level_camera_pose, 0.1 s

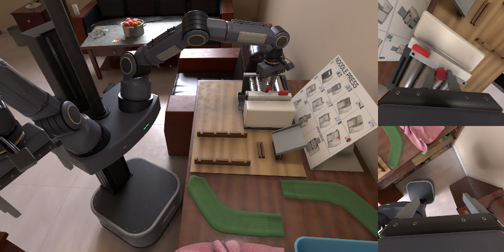R -316 392 255, 0 100 0, -52 0 -86, 110. L 305 616 860, 0 100 -1, -93 -1 -37, 29. Base. Camera 786, -4 69 72, 100 6 0
R421598314500600500448500414110 L576654465500600499407499463029 B500500500

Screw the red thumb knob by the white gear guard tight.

L576654465500600499400500509023
